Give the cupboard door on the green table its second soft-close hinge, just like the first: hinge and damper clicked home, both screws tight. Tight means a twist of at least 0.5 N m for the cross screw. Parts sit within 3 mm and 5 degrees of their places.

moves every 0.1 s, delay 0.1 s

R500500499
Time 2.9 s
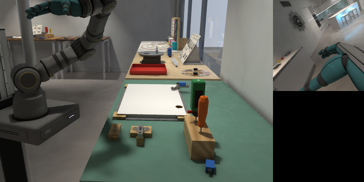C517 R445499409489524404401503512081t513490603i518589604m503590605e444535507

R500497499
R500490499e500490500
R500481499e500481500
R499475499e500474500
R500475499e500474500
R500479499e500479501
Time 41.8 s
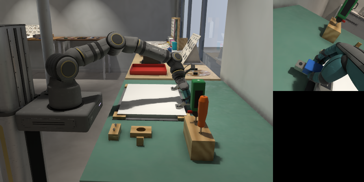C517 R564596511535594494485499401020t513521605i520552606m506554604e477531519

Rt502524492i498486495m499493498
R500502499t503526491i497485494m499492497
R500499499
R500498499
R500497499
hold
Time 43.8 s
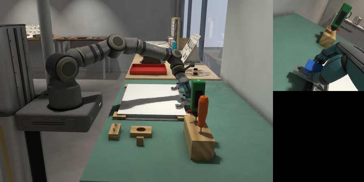C517 R564590512534592482485486402020t512521604i520552606m506554605e477534520

Rt503520494i498488496m499494498
R499499500496500500500t503518495
hold
hold
hold
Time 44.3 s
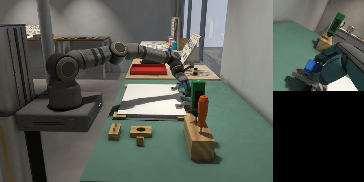C517 R564589513533590472485476404020t513521604i520552606m505554605e479541520

hold
hold
R500499499
R500499498
hold
hold
R500499499
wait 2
R501505499498500501500
R500510500496501501500
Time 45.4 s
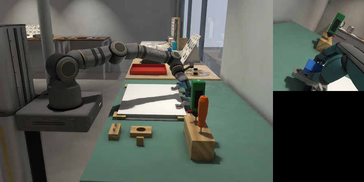C517 R564589513533590472485476404020t513521604i520552606m505554605e479541520

R500512500495501501500
R500511500
R500509499
R500508499
R500505497
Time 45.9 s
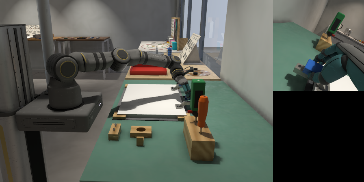C517 R564593513532589467484471406020t513521604i520552606m505554605e482549517

R500502496
R500500494501500500500
R499499493503500500500
R499500493508500500500
R499500492512500499500t502522494i498488496
